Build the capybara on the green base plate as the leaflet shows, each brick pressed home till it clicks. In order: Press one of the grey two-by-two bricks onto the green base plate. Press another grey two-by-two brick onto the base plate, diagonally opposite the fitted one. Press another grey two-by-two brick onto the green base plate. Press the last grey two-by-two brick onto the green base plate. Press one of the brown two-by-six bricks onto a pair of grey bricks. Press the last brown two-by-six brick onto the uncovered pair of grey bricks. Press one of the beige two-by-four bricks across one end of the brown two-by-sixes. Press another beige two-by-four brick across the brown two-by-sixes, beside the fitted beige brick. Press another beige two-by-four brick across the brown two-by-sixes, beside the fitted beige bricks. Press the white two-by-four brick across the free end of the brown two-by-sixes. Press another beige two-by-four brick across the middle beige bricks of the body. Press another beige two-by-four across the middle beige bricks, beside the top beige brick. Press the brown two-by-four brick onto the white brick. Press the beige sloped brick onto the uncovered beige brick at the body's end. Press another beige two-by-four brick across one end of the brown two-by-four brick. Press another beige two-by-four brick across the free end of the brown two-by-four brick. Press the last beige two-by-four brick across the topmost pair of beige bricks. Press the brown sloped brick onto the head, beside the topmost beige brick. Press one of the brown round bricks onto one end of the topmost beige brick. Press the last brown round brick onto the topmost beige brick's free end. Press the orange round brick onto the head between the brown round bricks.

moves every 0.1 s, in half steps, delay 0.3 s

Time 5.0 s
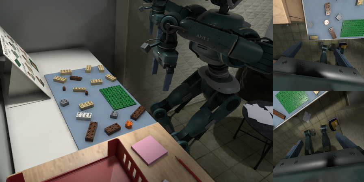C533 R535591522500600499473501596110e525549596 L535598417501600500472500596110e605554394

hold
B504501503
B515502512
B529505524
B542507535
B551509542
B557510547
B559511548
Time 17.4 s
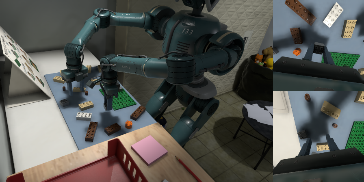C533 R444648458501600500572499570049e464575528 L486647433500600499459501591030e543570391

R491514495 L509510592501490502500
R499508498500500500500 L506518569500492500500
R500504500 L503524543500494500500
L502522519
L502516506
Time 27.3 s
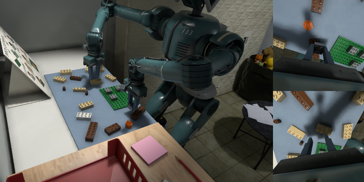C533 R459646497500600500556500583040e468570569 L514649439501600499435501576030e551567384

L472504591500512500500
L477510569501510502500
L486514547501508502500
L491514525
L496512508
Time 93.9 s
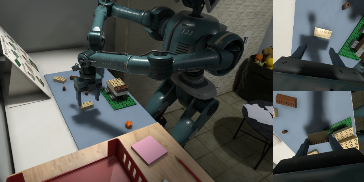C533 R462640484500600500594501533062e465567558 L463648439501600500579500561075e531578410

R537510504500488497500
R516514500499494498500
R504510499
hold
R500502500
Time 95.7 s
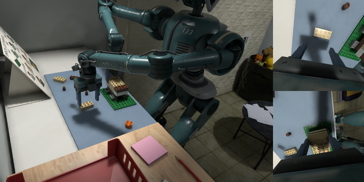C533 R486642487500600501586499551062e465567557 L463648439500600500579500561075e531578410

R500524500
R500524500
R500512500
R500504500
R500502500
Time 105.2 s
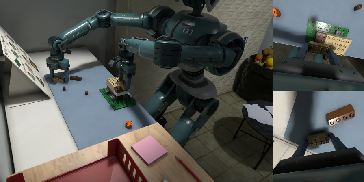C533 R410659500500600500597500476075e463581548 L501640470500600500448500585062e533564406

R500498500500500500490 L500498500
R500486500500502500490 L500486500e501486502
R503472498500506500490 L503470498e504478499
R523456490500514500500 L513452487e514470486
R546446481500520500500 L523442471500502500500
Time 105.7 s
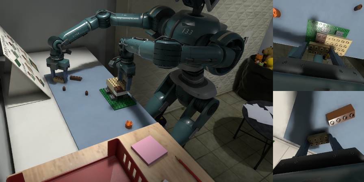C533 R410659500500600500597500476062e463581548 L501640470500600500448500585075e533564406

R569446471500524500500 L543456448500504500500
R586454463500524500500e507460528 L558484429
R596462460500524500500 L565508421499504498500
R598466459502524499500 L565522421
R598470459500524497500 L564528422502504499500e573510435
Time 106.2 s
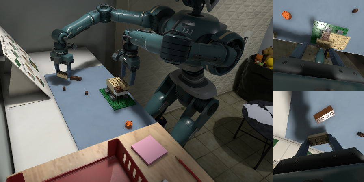C533 R419647497500600499593500463062e464574554 L506629464499600500449500586075e540557399

R598472459499524498500 L564532422502504499500
R599472458500524500500 L564536422499504498500
R599474458500524500500 L564538422499504498500
R599474458499524498500 L562538423
R599476458499524498500 L560540425500504500500e602520461
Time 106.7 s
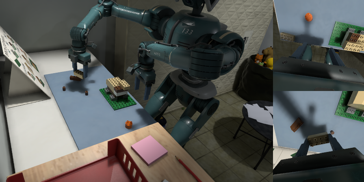C533 R445638486500600499582500443062e465567557 L523634442500600500452500588075e559559379

R599478458502524499500 L560542425
R599480458502524499500 L557544427499504498500
R596486460499524498500e501480443 L545546444
R587490465499524498500e504482441 L528542465
R567500473500522500500e503488452 L513530485
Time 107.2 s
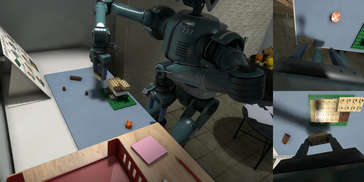C533 R472632474500600500568500427062e464562548 L540644422500600500455499589075e586565367

R545508480500516500500 L503518495
R523512490499508498500
R509514498
hold
hold
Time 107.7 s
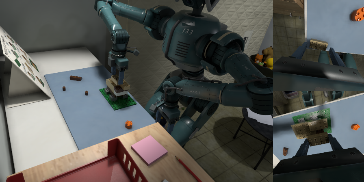C533 R493630466500600500552500415062e465558534 L547654413500600500456500590075e598571366

hold
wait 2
L500500500500502500500
hold
hold
R502512499 L500516500
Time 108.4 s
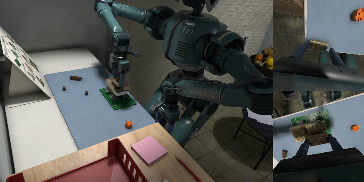C533 R494632466501600499552499414062e465559533 L547654413501600500456500590075e598571366

R503524500 L500530500500500503500
R503526500502500499500 L500532500
R506520501 L501524502
R503516500 L501514502
R500514500
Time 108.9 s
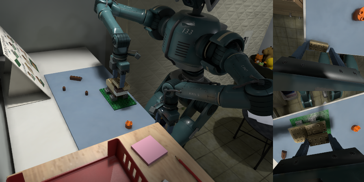C533 R494634466501600499551499414062e464561533 L547657413500600500457500590075e597572366

R500514500
R500520500
R500524500
R500522500 L499500498
R500512500
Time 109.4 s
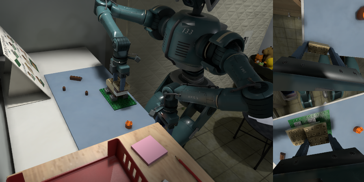C533 R495638466501600500551499414062e464563532 L548660413499600500457500590075e596574366

R500502500
hold
R500500500
hold
hold
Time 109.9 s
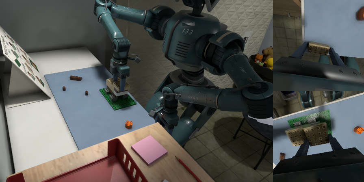C533 R495639466501600500551499414062e464563532 L547661413499600500457500590075e596574366

R500500500500500500513 L500500500500500500460
L500500500500500500460
L500502500500500500460
L500502500500500500460
L500502500502500499490
L500502500502500499490
R500494500 L500494500500502500490
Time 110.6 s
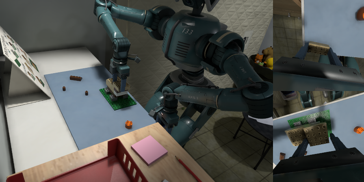C533 R495639466501600500551499414075e464563532 L547660413499600500457500590063e596574366

R500480500 L500482500500508500500
R495458504500512500500 L493462508500520500500e494476502
R488436507500530500500 L482442522500536500500e474464505
R464436523500550500500e504462548 L464434541500546500500e445460510
R433454545500568500500e505474575 L446438560500550500500e410460518
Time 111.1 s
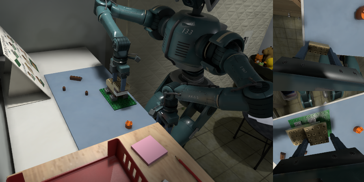C533 R494637466501600500551499414075e464562532 L547659413500600500459500591062e597573365

R412482559500578500500e504494589 L436448573499550498500
R405508564500582500500e505510588 L432454579500550500500
R405526564500582500500e508516578 L431458580500550500500
R407536563500582500500 L431460580500550500500
R409542562501582502500 L428462580500548500500
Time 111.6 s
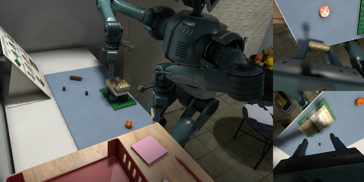C533 R482624474501600499504499400075e465556547 L536643426500600500499500600062e579563369

R409546562503580500500 L428466580503548500500
R410546560501580502500 L431468580503550500500
R410548560501582502500 L429468581501550502500e429492571
R412550559501582502500 L429472578498548501500e434492575
R415552557501582502500 L432480576500548500500e441500574
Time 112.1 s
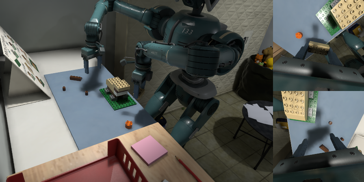C533 R456634491501600499433500426075e468562564 L517632447500600500544500590062e553557384

R429550548501574502500 L444490564501546502500
R450548534500560500500 L459502545501538502500
R472538519500540500500 L474508525501524502500
R489522506501518502500 L489514511500512500500
R497510500 L497510502
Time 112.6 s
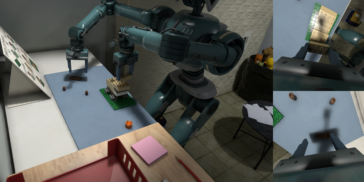C533 R433647506500600499400500492075e469568569 L499626468501600500579499562062e536557404

R502504499
hold
L502502499
hold
L500500500
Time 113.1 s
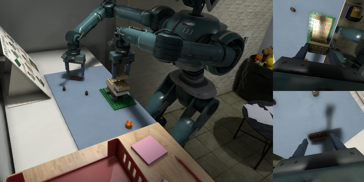C533 R430653509500600499401500510075e468571568 L496628471501600500586499552062e533560408

hold
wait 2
R499514498 L498512501501498502500
R499528498 L497522502502498503500
R500532497500498500500 L497524502
R500526497 L498518501
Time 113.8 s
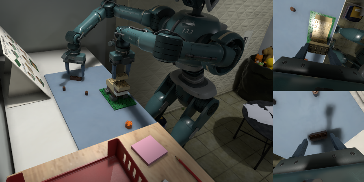C533 R430653509500600499400500510075e468571568 L496628471501600500585499552062e533560407

R500514500 L501514502
L500514500
L500516500
L500518500
L500524500
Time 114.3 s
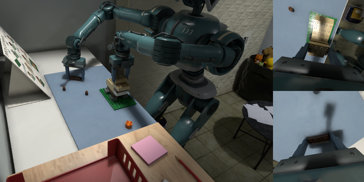C533 R430659508500600499400500509075e467574566 L496633472499600502585500553062e533562407

L500526500
L500512500
L500502500
L500500500
hold
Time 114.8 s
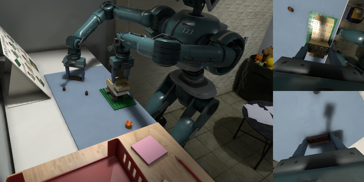C533 R430659508500600499400500509075e467573566 L496635472499600501585500552062e533563408

hold
hold
R500500500500500500460 L500500500500500500510
R500502500500500500460
R500502500500500500460
R500500500500500500460
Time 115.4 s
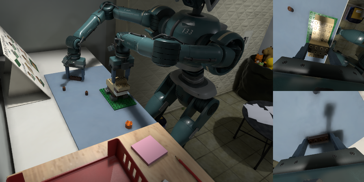C533 R430659508500600499400500509075e467574567 L496635472499600501585500552062e533563407

R500498500500500500490 L500498500
R500486500500492500490 L500486500e503484500
R502472499500480500490e503484508 L502472496500498500500
R512456493499456498500e505478509 L506458478500492500500
R525446483499434498500e505478509 L510454454500484500500
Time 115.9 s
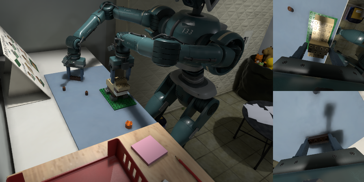C533 R430659509500600499400500508062e467573567 L496634472499600502585500552072e533563407

R537450476500424500500e504480505 L516474424500476497500
R543454471500422500500 L520500403502468499500
R549464469500422497500 L521524394500466500500
R551466468499422498500 L521534394499466498500
R551468468499422498500 L521540394499466498500e560512440
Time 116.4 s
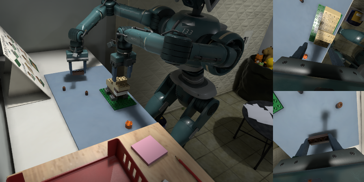C533 R436647505500600499409499458062e468568569 L498626459499600502577499564072e539557400

R552470466499422498500 L523542396499466498500
R554470465499422498500 L521542397499466498500
R552472466500422500500 L521546400499466498500
R552472466500422500500e496480478 L517544415500466500500
R554472465499422498500 L514540433498468501500
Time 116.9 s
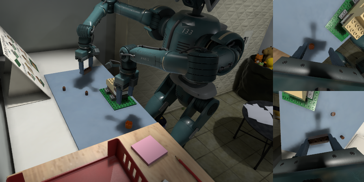C533 R450638496501600499461499408062e468565567 L504636431500600501553499585072e555561382

R554472468499422498500 L508534458497472500500
R554474468502422499500 L502526480499478498500
R554476465500422500500 L501516494
R554476465499422498500 L502506499500496500500
R554476465499422498500 L500500500
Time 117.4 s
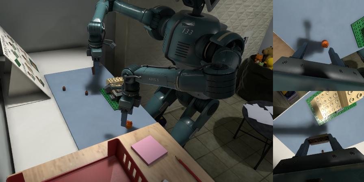C533 R463631488501600499526499403062e467561562 L508646414500600500528500596072e567567374

R554478465499422498500e497482457
R556480464500422500500
R556480464500422500500
R557486466499424498500
R556490464499424498500
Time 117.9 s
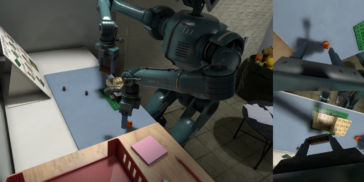C533 R479624477501600500588499452062e466558552 L508648413500600500522500597072e567568373

R557496463500422500500
R554506465500424500500
R540522474499436498500e503508455
R525532483499450498500
R512526493500472500500
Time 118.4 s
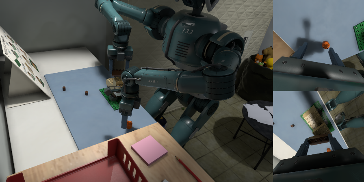C533 R495621468500600501597500523062e465556537 L508648413500600500523500597072e567568373

R503518500500490500500
hold
hold
hold
hold
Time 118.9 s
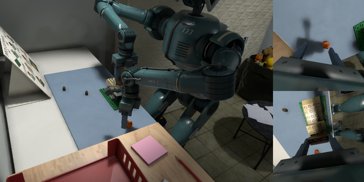C533 R500627465500600501585499552062e465559530 L508648413500600500523500597072e567568373

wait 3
R498512501500502500500
R498524504
R499526506
R500520503
R500514500
R500514500
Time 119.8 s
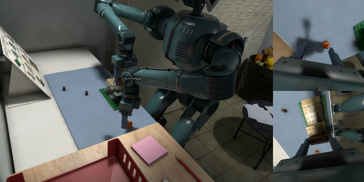C533 R499630465500600501586499551062e465560530 L508648413500600500523500597072e567568373

R500516500
R500520500
R500524500
R500524503
R500512503
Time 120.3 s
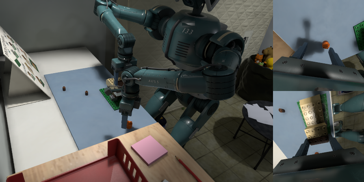C533 R499633465500600500586500552062e464562530 L508647413500600500523500597072e567568373

R500502503
R500500503
hold
hold
hold
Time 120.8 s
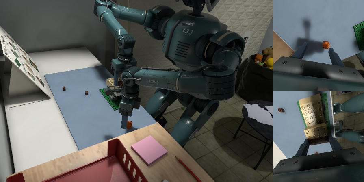C533 R499634465500600500586500552062e464563530 L508648413500600500523500597072e567568373

R500500500502502499510 L500500500500500500471
hold
hold
R500500500500500500500
hold
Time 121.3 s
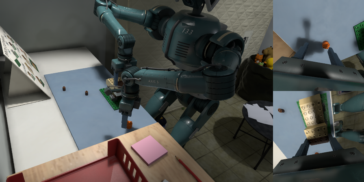C533 R499634466500600500586500551068e464563530 L508648413500600500523500597063e567568373

hold
R500498500 L501500502
R500486500 L504500512
R497472500 L507502522e491494505
R480454503 L511508530e491494505
R457448506 L511514530
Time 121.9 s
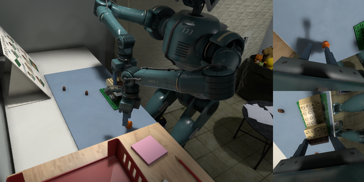C533 R499634466500600500586500551072e464563530 L508648413500600500523500597043e567568373

R426470512 L510522525
R401498517 L506528518
R392522521 L502524509
R394532520 L500516503
R397544517e497524525
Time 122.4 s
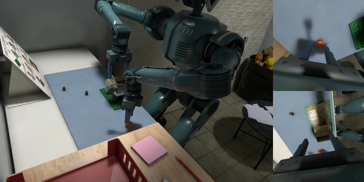C533 R490624467500600500586500551072e464559537 L510650420500600500523500597043e564568375

R404556517e498524517
R418572516e497532502
R437584511
R464580506
R486566501
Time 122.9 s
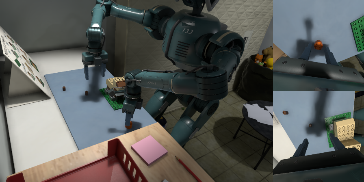C533 R462634472500600500586500551072e464566546 L511654421500600500523500597043e563571375

R497540500
R500520500
R500506500500502500500
hold
hold
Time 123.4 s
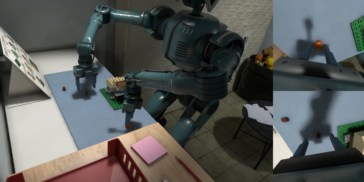C533 R453652474500600500586500551072e463574545 L511654421500600500523500597043e563571375

hold
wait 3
R500516500498500501460
R502530499498500501460
R500534500500500500460
R500526500500500500465
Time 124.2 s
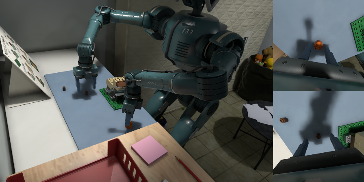C533 R453653474500600500586500550072e463575545 L511654421500600500523500597043e563571375

hold
R500504500
hold
hold
R501500502500498500472
